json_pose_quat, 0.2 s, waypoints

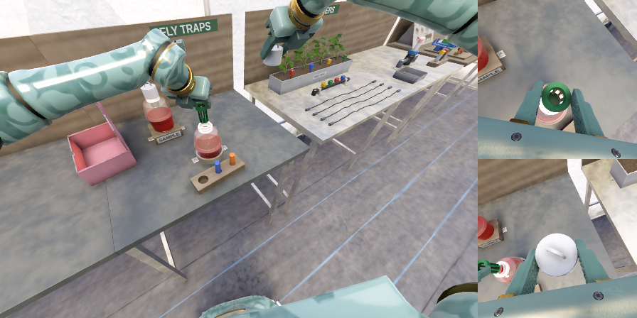R 652 -220 346, 65 15 -74, 21 -98 0, 49. L 639 -3 226, 58 -26 -77, -41 -91 0, 38. Base. Camera 152 -17 499, 65 -14 -74, -21 -98 0
{"right": {"position": [0.652, -0.220, 0.346], "rotation": [0.040, -0.928, -0.100, -0.357], "gripper": 0.049}, "left": {"position": [0.639, -0.003, 0.226], "rotation": [0.069, 0.921, -0.197, 0.329], "gripper": 0.038}, "base": [0.000, 0.000, 0.000]}

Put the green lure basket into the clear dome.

{"right": {"rotation": [0.040, -0.928, -0.105, -0.357], "gripper": 0.041}, "left": {"position": [0.639, -0.003, 0.209], "rotation": [0.070, 0.920, -0.200, 0.328], "gripper": 0.033}}
